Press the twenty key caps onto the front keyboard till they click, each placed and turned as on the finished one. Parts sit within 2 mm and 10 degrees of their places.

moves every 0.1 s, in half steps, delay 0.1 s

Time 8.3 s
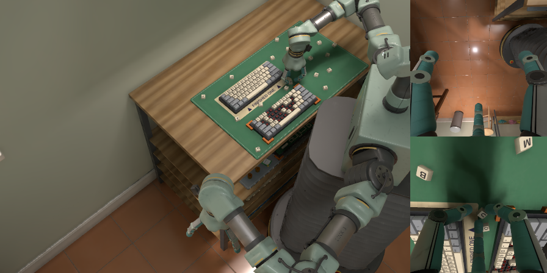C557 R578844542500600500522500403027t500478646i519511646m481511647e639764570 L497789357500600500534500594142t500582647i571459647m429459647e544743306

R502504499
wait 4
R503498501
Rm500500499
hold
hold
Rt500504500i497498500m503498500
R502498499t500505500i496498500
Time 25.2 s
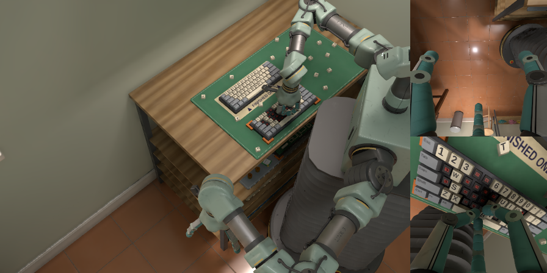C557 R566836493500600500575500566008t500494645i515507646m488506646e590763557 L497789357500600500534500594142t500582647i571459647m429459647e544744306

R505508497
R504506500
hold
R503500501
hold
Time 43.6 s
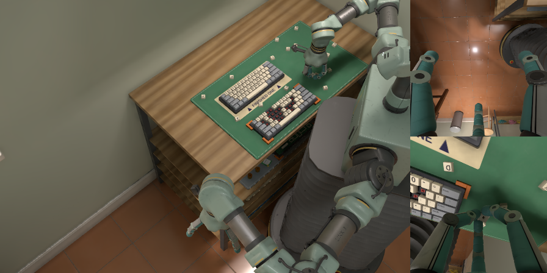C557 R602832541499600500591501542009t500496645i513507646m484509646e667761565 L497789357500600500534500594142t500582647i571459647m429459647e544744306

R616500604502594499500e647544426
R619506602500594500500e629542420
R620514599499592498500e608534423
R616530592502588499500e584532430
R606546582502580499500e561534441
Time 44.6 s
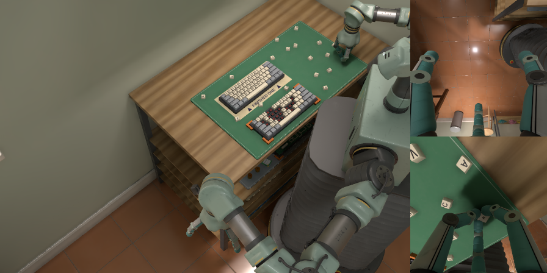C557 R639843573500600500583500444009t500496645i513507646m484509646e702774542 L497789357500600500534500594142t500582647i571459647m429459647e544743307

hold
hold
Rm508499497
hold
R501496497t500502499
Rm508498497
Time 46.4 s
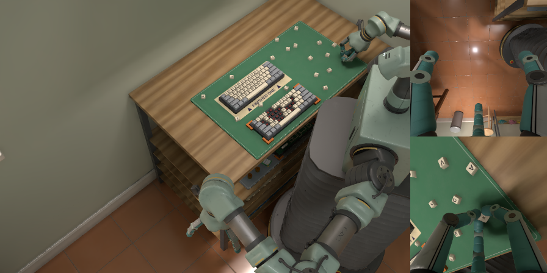C557 R640841572462589526574546451009t500496645i513507646m484509646e718786514 L497789357500600500534500594142t500582647i571459647m429459647e544744307

R508498498523500535500e537440448
R508498498524500537500e533412469
R509500495525500539500e527406482
R509502495526500540500e517424490
R507502496529500541500e508442502
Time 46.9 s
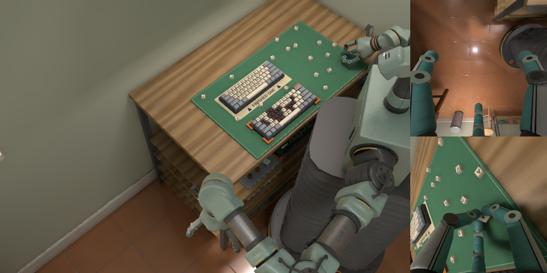C557 R640841571440569540557572461009t500496645i513507646m484509646e724770506 L497789357500600500534500594142t500582647i571459647m429459647e544744307

R508506498530502543500e499458519
R508510498531500545500e493484527
R511510498532500544500e492516518
R508508498532498544500e497564483
R504504495525498534500i493499498e502576460
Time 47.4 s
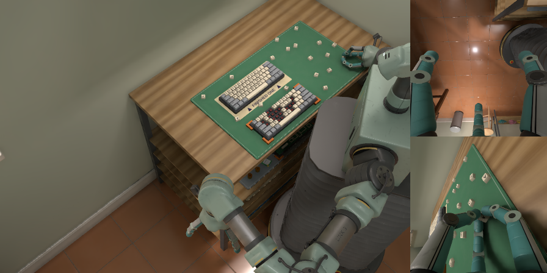C557 R642842571424540551533592477009t500496645i513507646m484509646e724767510 L497789357500600500534500594142t500582647i571459647m429459647e544743307

hold
R501498497504500507500
R500498500i492499497
hold
hold
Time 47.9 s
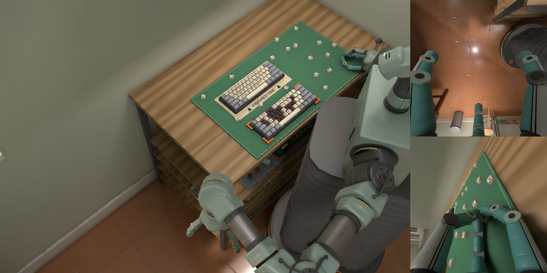C557 R642842571420527554522596485009t500496645i514507646m484509646e724776504 L497789357500600500534500594142t500582647i571459647m429459647e544743307

hold
hold
Ri492498497
R503500501
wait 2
R502498499
Rm508498497
Rt500501499i495499498m505499498
Rt500501500i499500500m501500500
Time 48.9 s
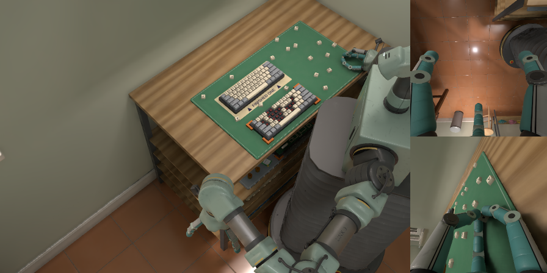C557 R642842571420527554522596485009t500496645i513507646m484509646e724776505 L497789357500600500534500594142t500582647i571459647m429459647e544743307

Rt500499500i501501500m499500500
Rt500497500i502501500m498501500
Rt500496500i503502500m497502500
Rt500492501i505503500m496503500
Rt500485501i507504500m492505500
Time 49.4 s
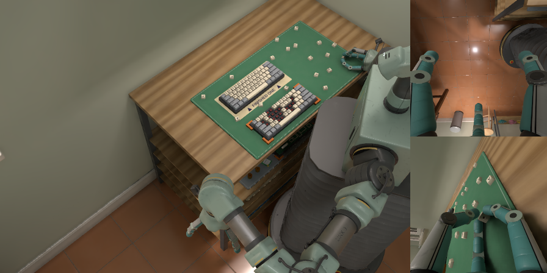C557 R642842571420527554522596485017t500491646i517509647m481510647e724776504 L497789357500600500534500594142t500582647i571459647m429459647e544743307

Ri504503500m492506500
Rt500491500i501501500m492506500
Rm493507500
Rm493507501
hold
Rm494508502
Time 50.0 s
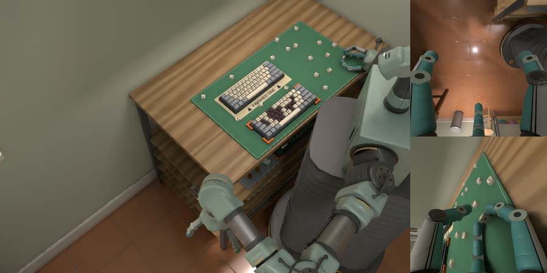C557 R642842571420527554522596485032t500478646i520511647m475512646e724776505 L497789357500600500534500594142t500582647i571459647m429459647e544743307

Rm494508502
R501498497m494508502
R502486496m494509502
R502474499498500497500
R501462502492500486500e505440513
R499458503483500475500m502498500e505416520
R496464500478498466500m507493499e499406531
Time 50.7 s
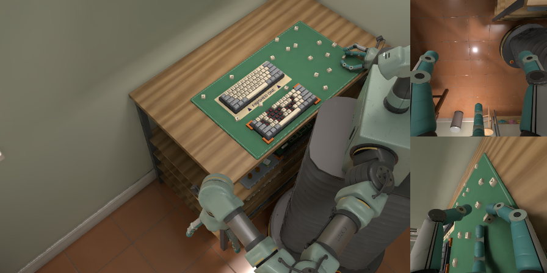C557 R642838571421532553526595482038t500478646i520511647m470521648e725767506 L497789357500600500534500594142t500582647i571459647m429459647e544743307

R494472501474498464500m509492499e498426524
R492478502473498462500m508494499e500458507
R492480502470500457500e496474509 Le500502500
R493480504463500445500e475438556
R495482507456502433500m501499500e437386615
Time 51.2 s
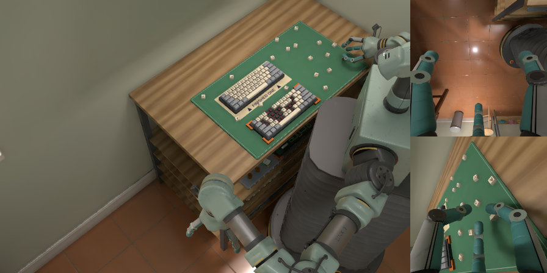C557 R640833571435563542552578465030t500478646i520511647m479512646e723755511 L497789357500600500534500594142t500582647i571459647m429459647e544744307

R491490512449502421500e395364661
R488498512446502418500e365384666
R484502509447502420500e356428653
R486504504452500429500e367472629
R492500498467500452500
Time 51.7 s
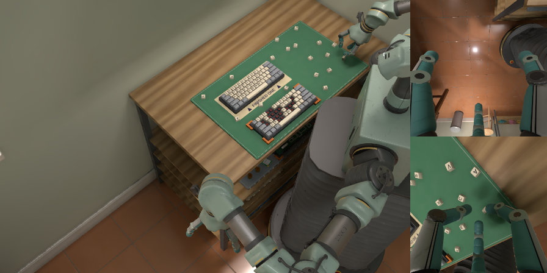C557 R639833573484598511582519446029t500478646i520511647m480512646e697734544 L497789357500600500534500594142t500582647i571459647m429459647e544744307

R498498497483500475500
hold
hold
hold
hold
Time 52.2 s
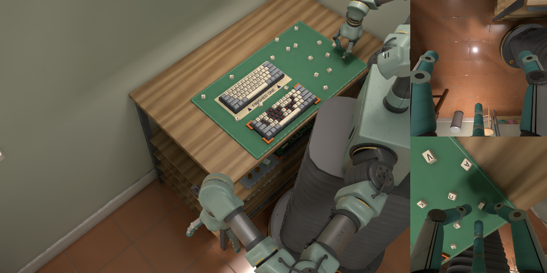C557 R639833572500600500583500445029t500478646i520511647m480512646e692734549 L498789357500600500534500594142t500582647i571459647m429459647e544744306

hold
hold
R503498501
hold
hold
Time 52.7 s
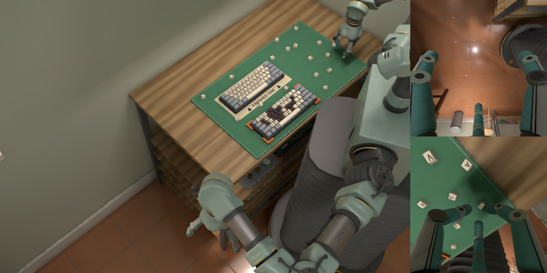C557 R639833572500600500583500445029t500478646i520511647m480512646e692734549 L497789357500600500534500594142t500582647i571459647m429459647e544743306

hold
R500496500
R500494500
hold
hold
R502506499
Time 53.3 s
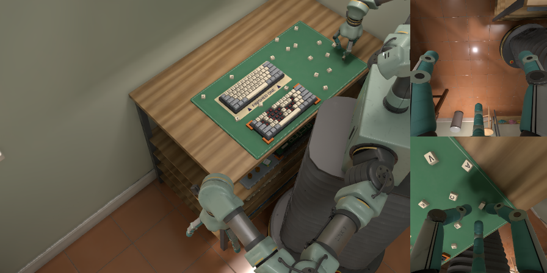C557 R639833573500600500583500445029t500478646i520511647m480512646e692734549 L497789357500600500534500594142t500582647i571459647m429459647e544743306

R500520500
R500532500
R500534500
R502522499
R502510499
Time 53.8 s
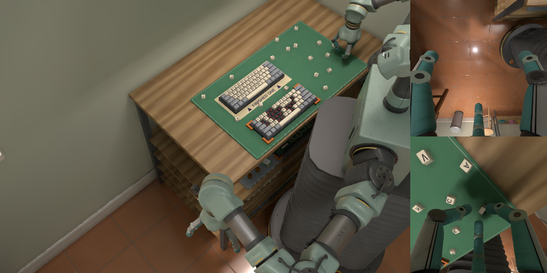C557 R639839573500600500583500445029t500478646i520511647m480512646e690736551 L497789357500600500534500594142t500582647i571459647m429459647e544743306

hold
hold
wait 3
R501510497
R501522497
R502528499
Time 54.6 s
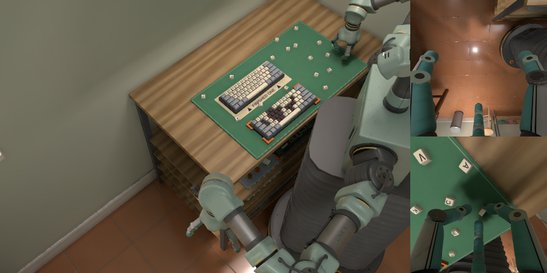C557 R639840573500600500583500445029t500478646i520511647m480512646e689737552 L497789357500600500534500594142t500582647i571459647m429459647e544743306

R503524501
R503514501
hold
R501500497
hold
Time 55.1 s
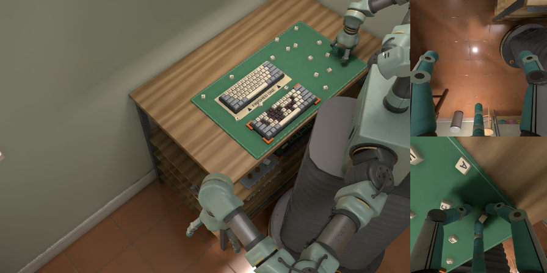C557 R639844573500600500583500445029t500478646i520511647m480512646e688739553 L497789357500600500534500594142t500582647i571459647m429459647e544743306

hold
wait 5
Rt500504500i495498500m504498500
hold
Ri495497500m504497500
Rt500504501i495497500m504497500
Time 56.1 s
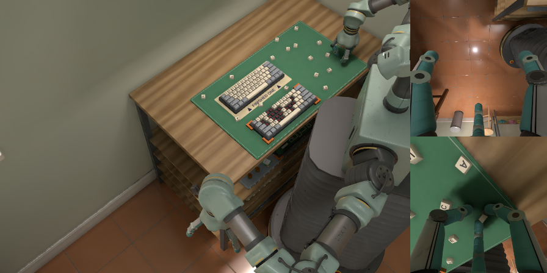C557 R639844573500600500583500445022t500481646i516510647m483510647e688739553 L497789357500600500534500594142t500582647i571459647m429459647e544743306

Ri495497500m504497500
Rt500504500i499500500m501500500
Rt500506499
R502498499t500506500
hold
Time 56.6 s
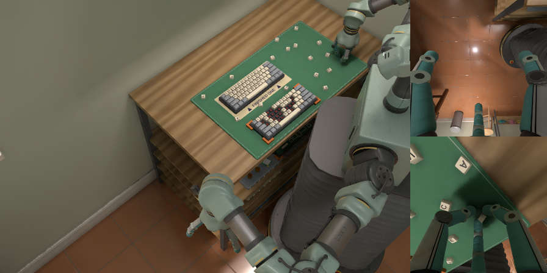C557 R639844573500600500583500445016t500487646i515508647m484509647e688739553 L497789357500600500534500594142t500582647i571459647m429459647e544743306

Rt500504500
Rt500505500
Rt500505500
Rt500502499i495497498m505497498
Rt500503497i491495496m508495496
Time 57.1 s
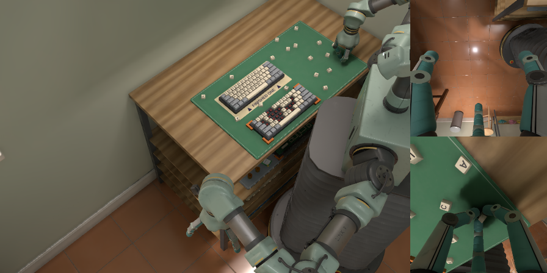C557 R639844573500600500583500445011t500495647i515508647m484509647e688739553 L497789357500600500534500594142t500582647i571459647m429459647e544743306

Rm508496496
hold
Rt500501499
hold
hold
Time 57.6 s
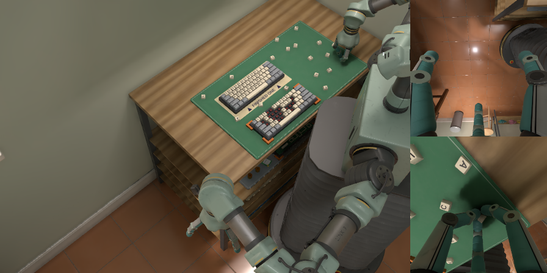C557 R639844573500600500583500445007t500495645i514506647m485506646e688739553 L497789357500600500534500594142t500582647i571459647m429459647e544743306

hold
hold
hold
Ri492499496
hold
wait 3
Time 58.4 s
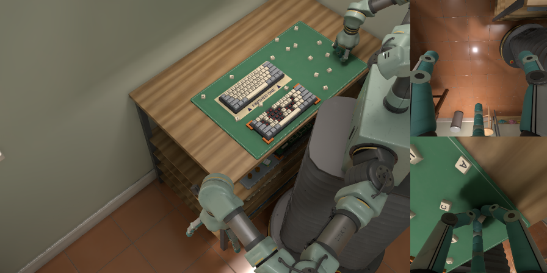C557 R639844573500600500583500445007t500495645i513506646m485506646e688739553 L497789357500600500534500594142t500582647i571459647m429459647e544743306

hold
R503492498
R503486498501500502500
R506482499508500514500
R508484498517500525500
R510486497523500535500e562490448
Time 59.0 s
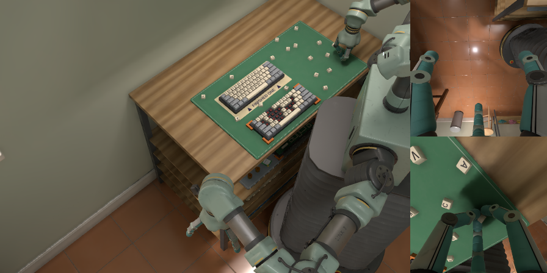C557 R639842573494600504583508445007t500495645i513506646m485506646e692737550 L497789357500600500534500594142t500582647i571459647m429459647e544743306

R508488493525500539500
R508490493525500539500
R508494493525500539500
R509496495524500537500i493499497
R509496495525500539500
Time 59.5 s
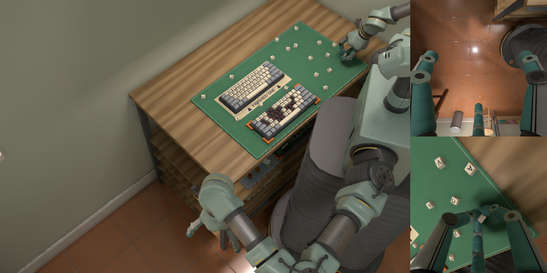C557 R640841572466591522576541449007t500495645i513506646m485506646e706739536 L497789357500600500534500594142t500582647i571459647m429459647e544743306

R508498493527500538500
R508498493527500538500
R508500493524500537500t500501500
R509504495524500537500
R507510496524500537500
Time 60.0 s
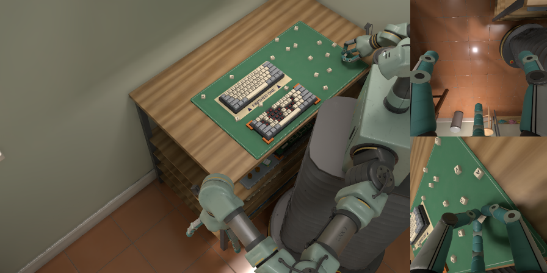C557 R641840572442573538560569460007t500495645i513506646m485506646e720755518 L497789357500600500534500594142t500582647i571459647m429459647e544743307

R507516496527500538500
R506516494525500539500
R508514493524500537500m508499497e511562455
R507506496517500525500e502534480
Re500514493
